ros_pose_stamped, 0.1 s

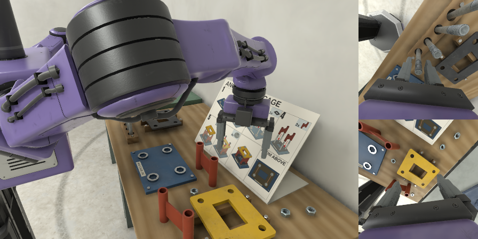R 500 -315 231, 0 0 -100, 64 -77 0, 94. L 372 245 124, 0 0 -100, 91 42 0, 34. Base. Camera 145 -677 538, 41 80 -43, 89 -46 -1
right_pose: {position: {x: 0.5000, y: -0.3146, z: 0.2311}, orientation: {x: -0.940, y: -0.340, z: 0.000, w: 0.001}}
right_gripper: {position: 0.0940}
left_pose: {position: {x: 0.3722, y: 0.2446, z: 0.1244}, orientation: {x: -0.539, y: -0.842, z: 0.000, w: 0.002}}
left_gripper: {position: 0.0343}
base: {forward: 0.0000, left: 0.0000, turn_left: 0.000}

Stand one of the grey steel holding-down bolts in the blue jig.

right_pose: {position: {x: 0.4999, y: -0.3148, z: 0.2312}, orientation: {x: -0.940, y: -0.340, z: 0.000, w: 0.001}}
left_pose: {position: {x: 0.3719, y: 0.2445, z: 0.1204}, orientation: {x: -0.539, y: -0.842, z: -0.001, w: 0.000}}
